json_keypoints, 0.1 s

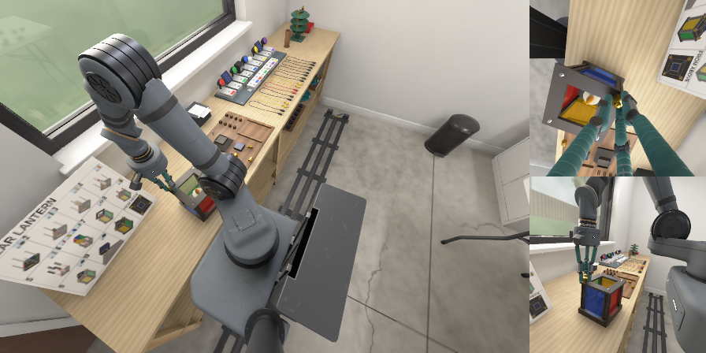R 461 -65 173, -2 0 -100, 53 85 -1, 20. Base. Camera -30 108 838, 23 -48 -85, -90 -43 0
{"arm": {"points": [462.8, -64.5, 293.4, 450.2, -81.9, 173.6, 471.5, -47.6, 173.2]}, "base": [0.0, 0.0, 0.000]}

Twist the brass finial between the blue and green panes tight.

{"arm": {"points": [462.6, -64.6, 293.4, 451.1, -70.4, 173.6, 468.7, -60.0, 173.2]}, "base": [0.0, -0.2, 0.000]}
